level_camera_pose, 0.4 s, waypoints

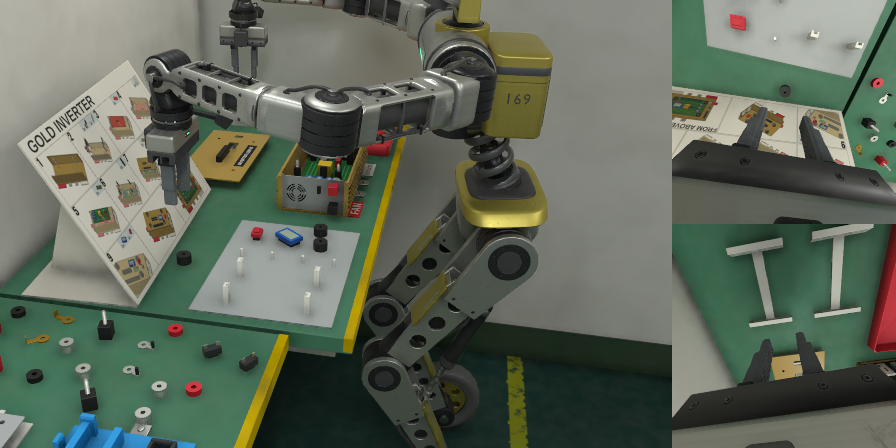R -209 575 1831, 0 100 -1, 100 0 -9, 33. L -253 572 1154, -1 100 0, -20 0 -98, 46. Base. Camera 710, 2 48 88, 100 -3 0
R448644708500600499600500491033 L437643538499600500480500402046 B500500500

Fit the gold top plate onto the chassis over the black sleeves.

R444653671500600500599499486033
